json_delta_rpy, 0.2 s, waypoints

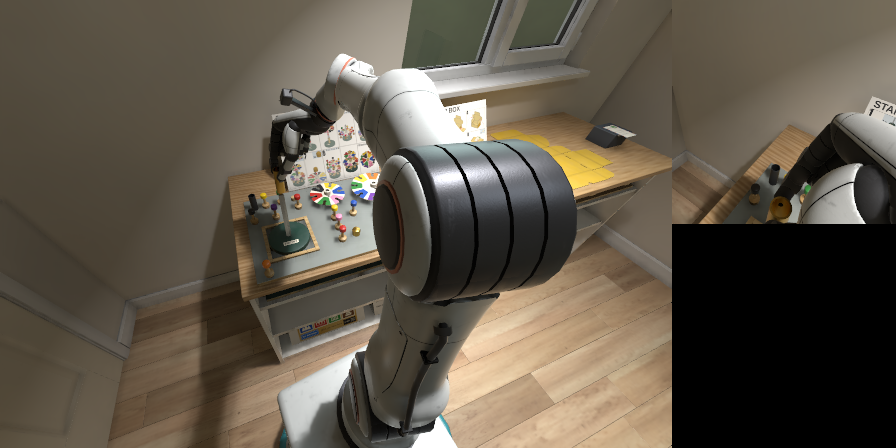R 597 3 292, -5 41 -91, 99 11 -1, 6, tips 22 48 176, 23 88 178, 9 64 89, -15 61 79, -31 60 72. Camera 13 121 688, 62 -31 -72, -44 -90 0

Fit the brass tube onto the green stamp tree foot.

{"arm": {"position": {"x": 0.0, "y": 4.4, "z": -18.0}, "rotation": {"roll": 0.5, "pitch": -0.3, "yaw": 0.0}, "grip": 0.00, "thumb": {"thumb_x": 1.7, "thumb_y": 17.0, "thumb_z": -5.2}, "index": {"index_x": 2.2, "index_y": -15.5, "index_z": -5.1}, "middle": {"middle_x": 0.0, "middle_y": 0.0, "middle_z": -0.1}, "ring": {"ring_x": -0.3, "ring_y": 0.5, "ring_z": -0.4}, "little": {"little_x": 1.1, "little_y": -1.0, "little_z": 0.4}}}
